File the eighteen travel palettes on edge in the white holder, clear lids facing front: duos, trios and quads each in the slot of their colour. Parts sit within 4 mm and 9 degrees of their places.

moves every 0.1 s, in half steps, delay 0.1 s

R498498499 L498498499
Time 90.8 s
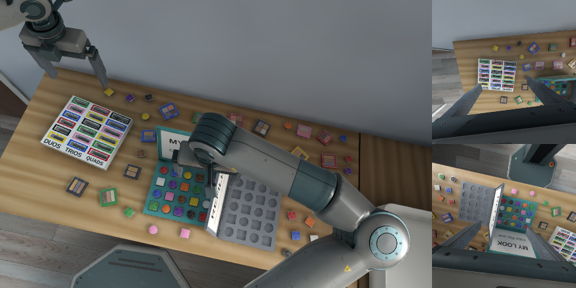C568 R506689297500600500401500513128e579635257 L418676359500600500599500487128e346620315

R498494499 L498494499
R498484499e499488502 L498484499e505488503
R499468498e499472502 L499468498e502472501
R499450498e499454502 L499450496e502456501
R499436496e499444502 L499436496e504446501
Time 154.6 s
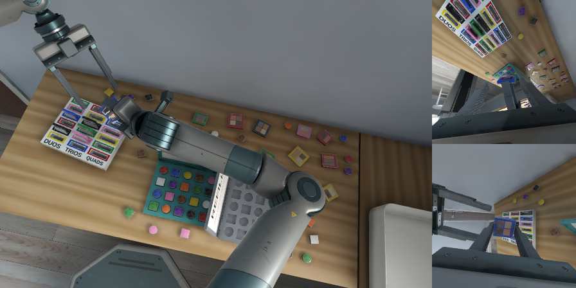C568 R437687344438560551548580464057e555663279 L432680348538582457574500567088e342623320

R471466516490514519500
R479474514495508512500
R486482510 L499498496500500500465
hold
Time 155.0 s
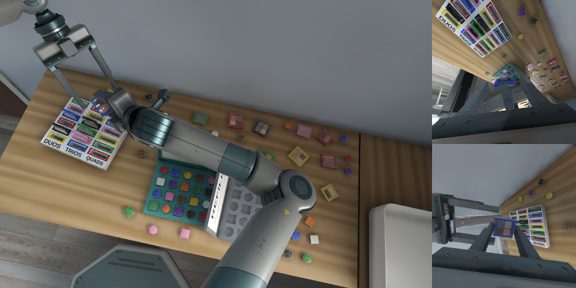C568 R433683347437557552539582458057e552665280 L432680348538582457574500567077e342623320

R496494501 L499496498
R499496502
hold
L499498496500500500495
hold
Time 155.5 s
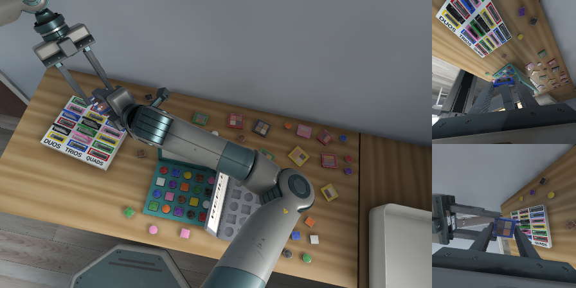C568 R432683347436557552539582458057e551665281 L432679349538582457574500567057e342622320

hold
hold
hold
R500498500500500500511
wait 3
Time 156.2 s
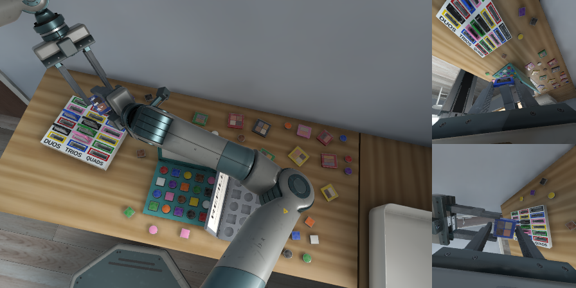C568 R432683348436557552539582458068e551665281 L432679348538582457574500567057e342622320

R504498493499500498518 L497496503
R514496484 L490492509502502499500
R539496475498498492500e533476485 L480492520506506498500
R568496468495494487500e553458474 L472494528512512499500
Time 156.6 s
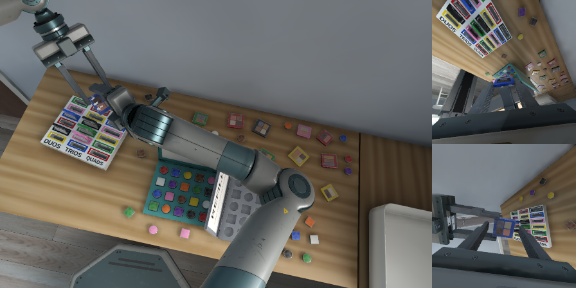C568 R433683347437557552539582457086e552665281 L431679349538582457574500567057e342622320

R600500472490490478500e567430470 L469506533520520499500
R625506482486484469500 L473522532527528499500
R642510498482480463484 L479538524531536500500
R650516513479478460500 L486550516533540502500
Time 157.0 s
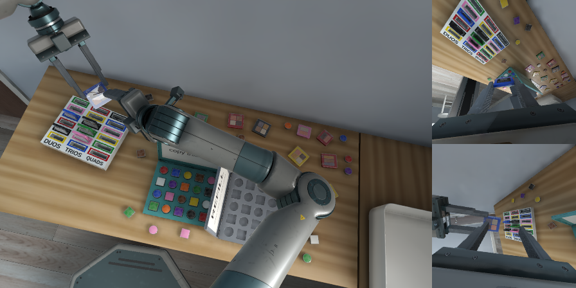C568 R449683343442567545551574456086e564653275 L426681354534586462581493558057e342622320

R653520522479476460500 L492556510533542502500
R652524529477476460500 L497560505534542504500e511510503
R648534530478474462500 L501562502532544504500e516508504
R645548526476474463500 L502562499530544505500
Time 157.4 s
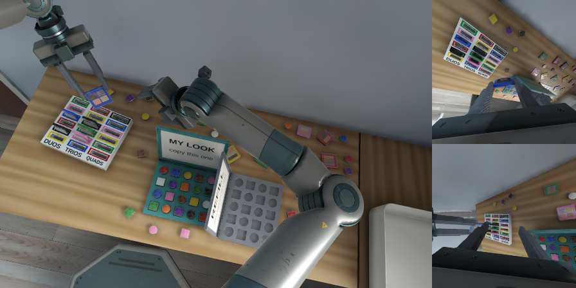C568 R472687347453583530571556456071e568644273 L425690356526592471592486536057e342624321

R636568521474472463500 L501562498530546505500
R623586513474472463500 L503562497529546507500
R604606504473472466500 L501564498527546509500
R585622494473472466500e458516538 L502562499527546509500
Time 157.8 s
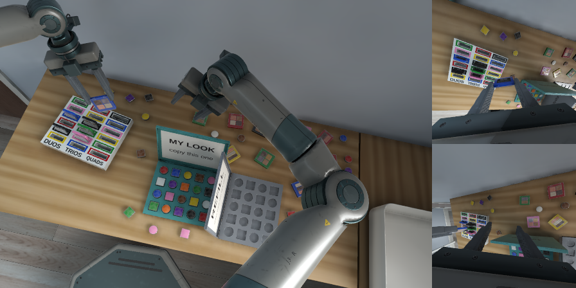C568 R493698351467594512585535462070e566642276 L426700356517597481598485510057e344626321

R564636485473470468500 L501562498525546510500
R546644478471470468500 L501562498524546512500
R530644474472472470500 L501562496522544513500
R516636473473474474500 L499562498520540511500
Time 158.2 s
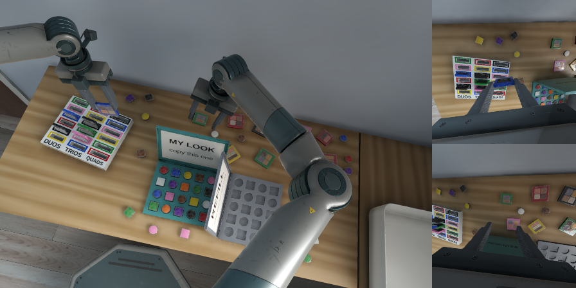C568 R503716350480598496594518471070e561646280 L426708356509599490599490487057e347627322

R508616475478478479500 L499554498517534510500
R503588479483484484500 L499542498512526507500
R500556484489490488500 L499528498
hold
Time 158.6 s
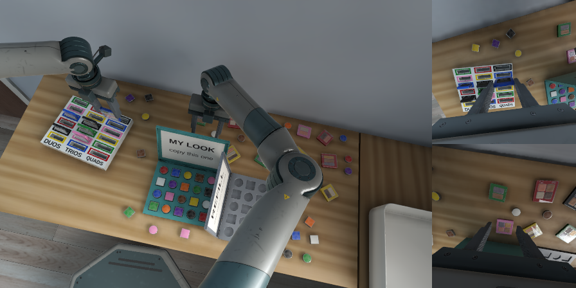C568 R505737346495598480598502483070e549654287 L426718356501600499594499466057e350631322

L499506498
hold
hold
hold
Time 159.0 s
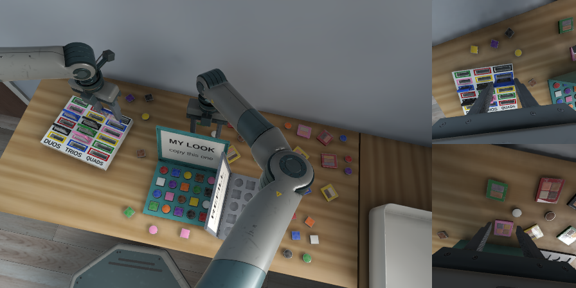C568 R505740345497597478599499484070e548654287 L427720356500600500594499465057e350632322

R498498499
hold
R496498499 L498498499
R496498499
hold
L497498497
hold
